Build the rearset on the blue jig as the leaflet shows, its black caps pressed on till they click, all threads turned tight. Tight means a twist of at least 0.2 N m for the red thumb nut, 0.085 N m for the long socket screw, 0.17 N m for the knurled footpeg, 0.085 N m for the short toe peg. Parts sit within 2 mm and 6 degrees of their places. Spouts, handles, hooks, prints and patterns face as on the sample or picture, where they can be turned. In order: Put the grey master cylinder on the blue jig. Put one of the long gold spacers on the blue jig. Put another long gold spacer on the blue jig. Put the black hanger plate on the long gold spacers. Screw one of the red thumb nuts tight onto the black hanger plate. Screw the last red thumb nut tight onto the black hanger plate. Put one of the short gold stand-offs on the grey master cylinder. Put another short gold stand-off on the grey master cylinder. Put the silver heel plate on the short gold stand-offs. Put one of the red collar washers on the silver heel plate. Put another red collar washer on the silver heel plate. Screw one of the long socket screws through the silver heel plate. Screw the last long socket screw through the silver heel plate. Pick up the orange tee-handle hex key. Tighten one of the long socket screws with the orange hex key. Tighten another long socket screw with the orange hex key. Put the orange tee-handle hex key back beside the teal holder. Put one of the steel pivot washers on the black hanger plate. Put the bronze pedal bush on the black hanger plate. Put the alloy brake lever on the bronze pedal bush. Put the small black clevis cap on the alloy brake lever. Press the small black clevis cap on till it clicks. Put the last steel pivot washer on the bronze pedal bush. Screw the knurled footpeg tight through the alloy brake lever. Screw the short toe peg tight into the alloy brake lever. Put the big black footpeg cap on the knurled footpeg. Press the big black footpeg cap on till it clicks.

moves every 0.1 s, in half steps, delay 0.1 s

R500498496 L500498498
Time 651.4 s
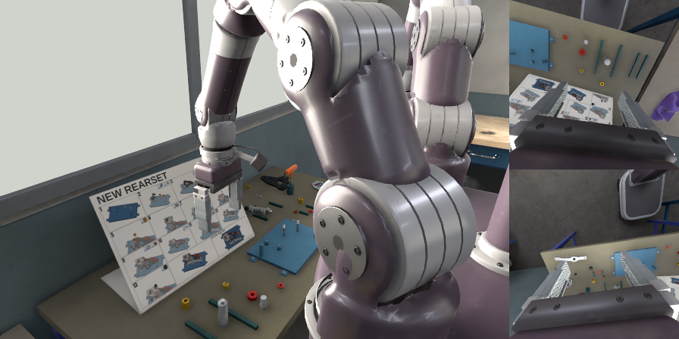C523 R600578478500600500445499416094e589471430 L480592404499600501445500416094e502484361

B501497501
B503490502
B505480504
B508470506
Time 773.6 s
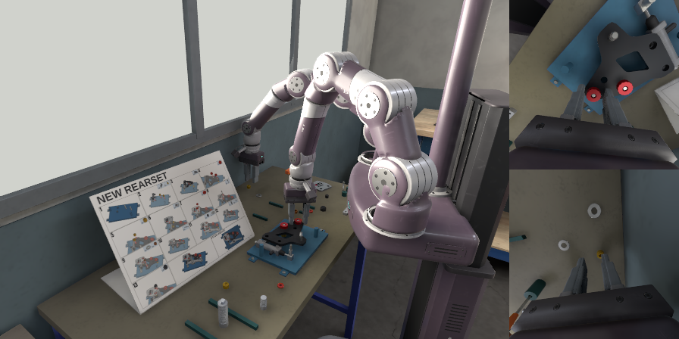C523 R498646562500600499418500558029e542541535 L535643480500600501401500486035e549522455

L502498499500384500500
L501498497500382500500
L501498497500382500500
L501498497500384500500
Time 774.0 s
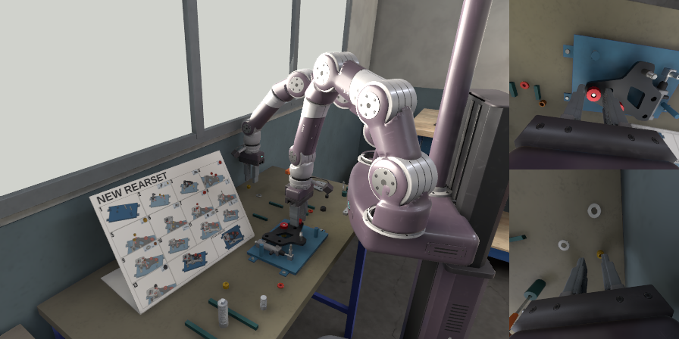C523 R498646562500600499418500558029e542541535 L535643480500600500448500415035e550522455

L501498497500384500500
L501498497500384500500
L502498499501382502500
L502500499501382502500
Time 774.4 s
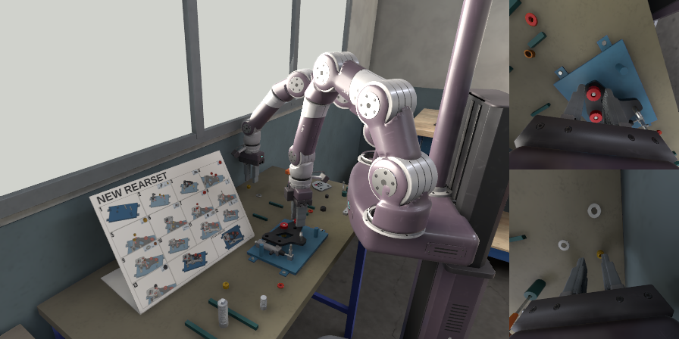C523 R498646562500600499418500558029e542541535 L535643480500600500532500405035e549522455

L501500497500384500500
L501498497500384500500
L501498497500410500465
L501498497502456499500
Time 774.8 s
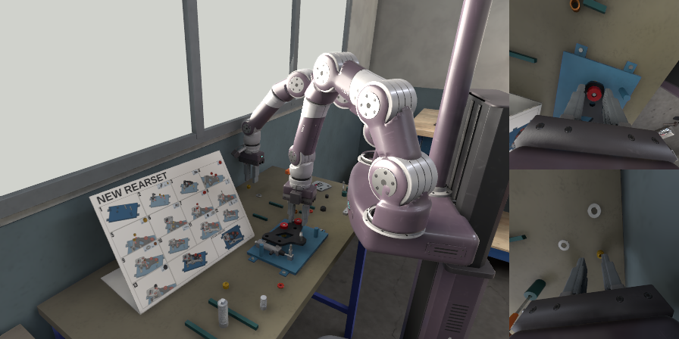C523 R498646562500600499418500558029e542541535 L535643480500600500592500461035e550522455

hold
L501498497501500502500
L501498497501526502500
L501498497500570500500
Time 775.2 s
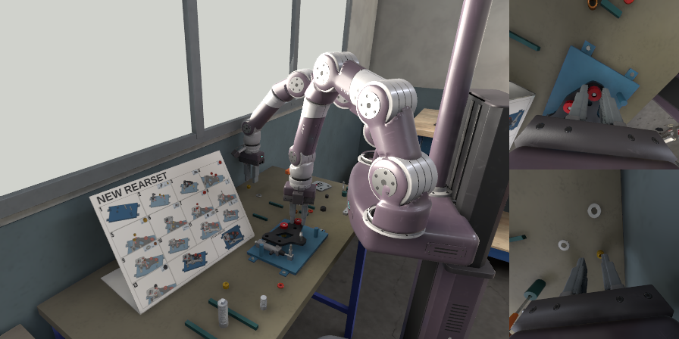C523 R498646562500600499418500558029e542541535 L535643480500600501595501470025e549522455

L501498497500602500500
L501498497500612500500
L501498497500612500500
L501498497500612500500
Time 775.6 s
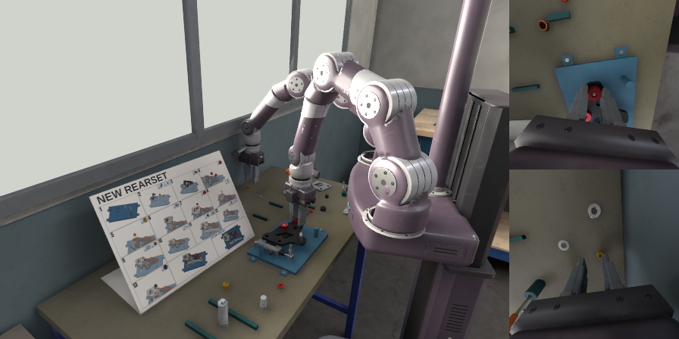C523 R498646562500600499418500558029e542541535 L535643480500600501550501413024e550522455

L501498497500612500500
L503498497500612500500
L503498497500612500500
L503498497500610500500
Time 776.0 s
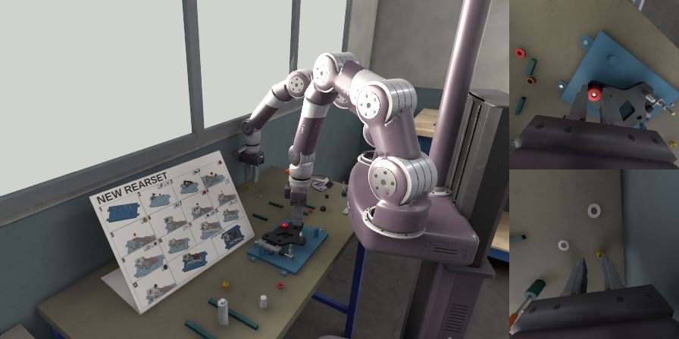C523 R498646562500600499418500558029e542541535 L535643481500600501469500405024e550522455

L502498495500612500500
L502498495500612500500
L502498495500612500500
L500498496500612500500
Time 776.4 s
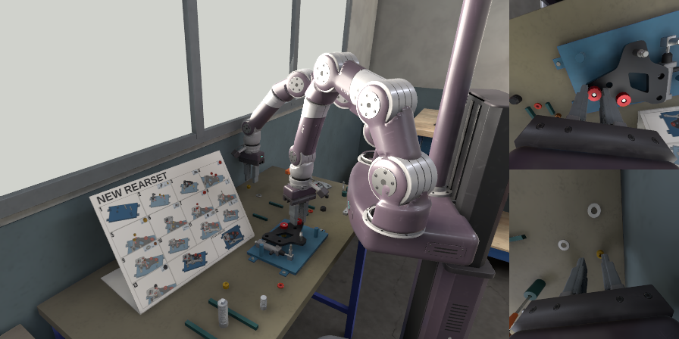C523 R498646562500600499418500558029e542541535 L535643481499600501409500459024e550522455

L500498496500612500500
L500498496500612500500
L500498496500612500500
L500498496500612500500
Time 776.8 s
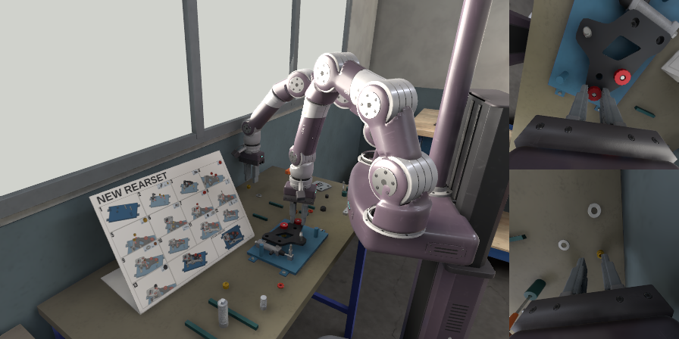C523 R498646562500600499418500558029e542541535 L535643481500600501409499542024e550523455

L500498496500612500500
L499498496500612500500
L500498496500612500500
L501498497501614502500
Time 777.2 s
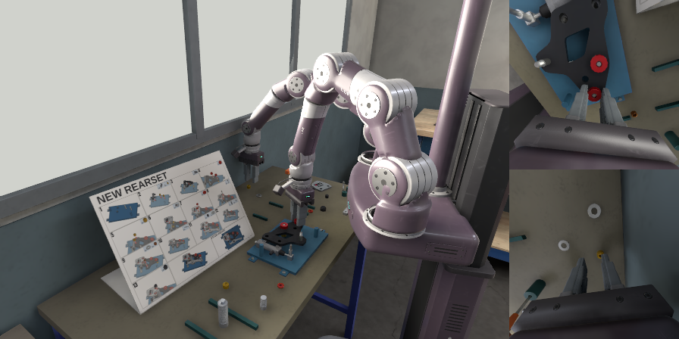C523 R498646562500600499418500558029e542541535 L535643480500600501469499595026e549523455

L503500497501588502500
L503500497500544500500
hold
hold
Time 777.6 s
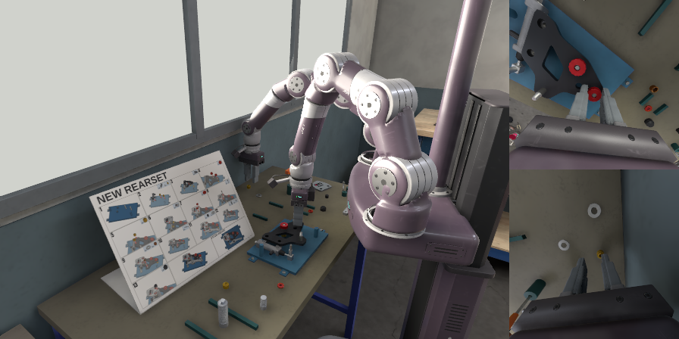C523 R498646562500600499418500558029e542541535 L535643481499600501519499598025e550523455

hold
L501498497500534500500
L501498497500570500500
L500498496500584500500
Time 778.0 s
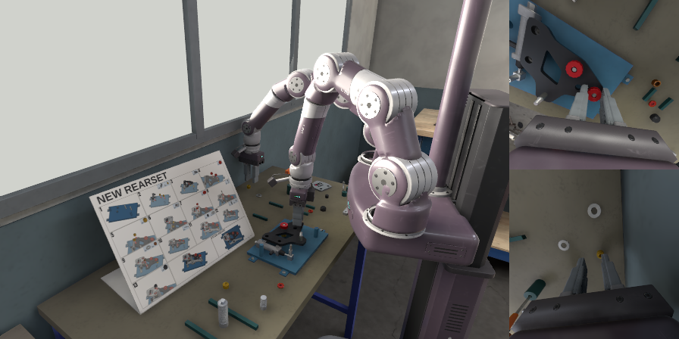C523 R498646562500600499418500558029e542541535 L535643481500600501535500594025e550523455

L500500496500580500500
L502500495500550500500
hold
L500498496500504500500
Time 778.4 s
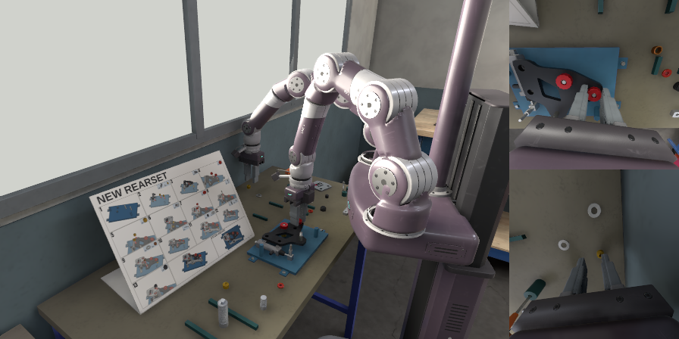C523 R498646562500600499418500558029e542541535 L535643481500600501573500569025e550523455

hold
hold
L500498496500500500510
hold
hold
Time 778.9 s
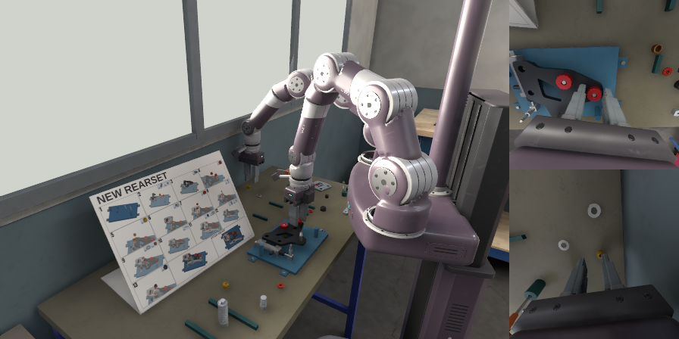C523 R498646562500600499418500558029e542541535 L535643480500600501573500568035e550523455

hold
L502500499500492500500
L502500499500454500500
L502498499501412502500
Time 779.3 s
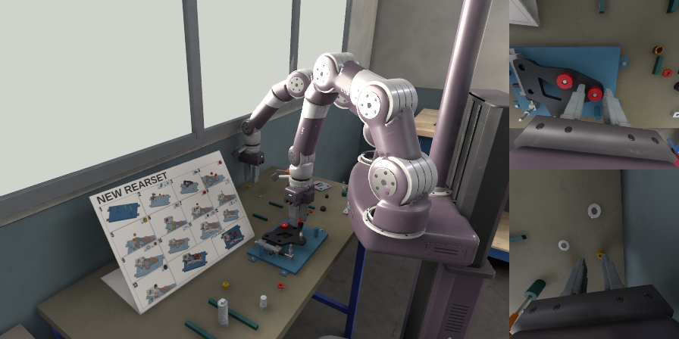C523 R498646562500600499418500558029e542541535 L535643480500600501568500573034e550523455

L501498497501392502500
L501498497500396500465
L501498497500436500500
L502498499500476500500
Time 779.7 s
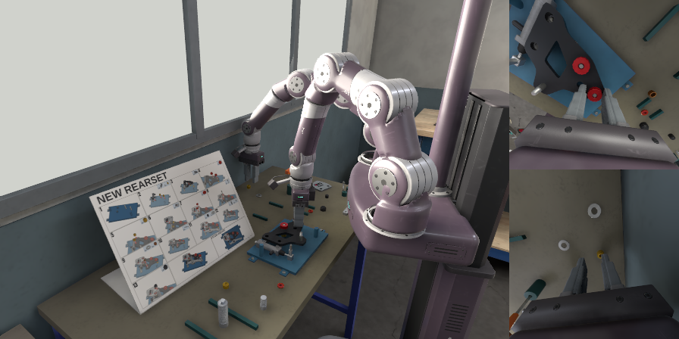C523 R498646562500600499418500558029e542541535 L535643481499600501503499600025e550523455

hold
L501498497500504500500
L501498497500526500500
L501498497500552500500
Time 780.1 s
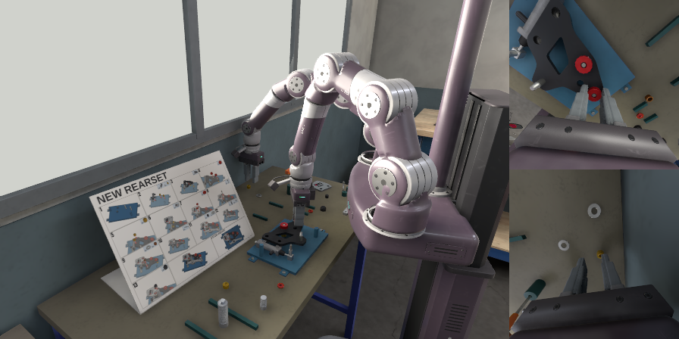C523 R498646562500600499418500558029e542541535 L535643481499600501501499600025e550523455

L501498497500566500500
L501500497500562500500
L501500497500540500500
hold
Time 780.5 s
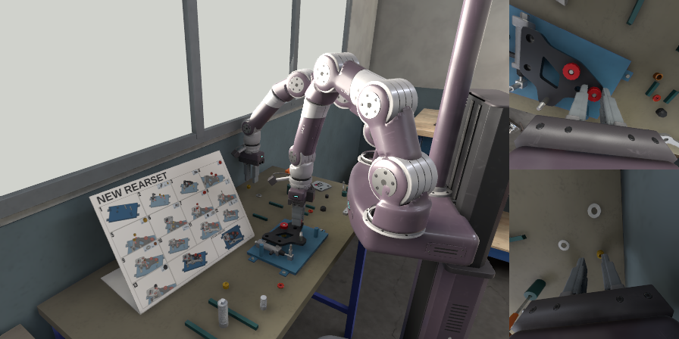C523 R498646562500600499418500558029e542541535 L535643481500600501542500591025e550523455

hold
hold
L500498496500502500510
hold
hold
